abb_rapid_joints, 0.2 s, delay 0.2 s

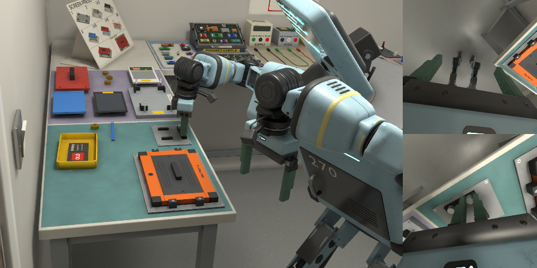R joints -42 60 85 133 90 -102 -126, 242 -514 28, 1 -1 -100, 64 77 0, 15. L joints 147 19 -87 100 -64 97 -97, 431 34 192, 0 0 -100, 0 -100 0, 110. Torso joints 338. Base. Camera 1082 621 713, -56 -70 -44, -80 59 8
T_ROB_R: MoveAbsJ [-41.6,60.1,85.3,133.3,90.3,-102.4,-126.3], vmax, fine, tool0;
T_ROB_R: g_MoveTo 14.6;
T_ROB_L: MoveAbsJ [147.5,19.1,-87.0,100.0,-63.9,96.5,-96.9], vmax, fine, tool0;
T_ROB_L: g_MoveTo 110.0;
Set_torso [338.4];
Set_base [0.0,0.0,0.0];

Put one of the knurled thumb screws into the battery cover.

T_ROB_R: MoveAbsJ [-40.7,61.7,87.7,132.7,92.8,-105.3,-131.1], vmax, fine, tool0;
T_ROB_R: g_MoveTo 0.0;
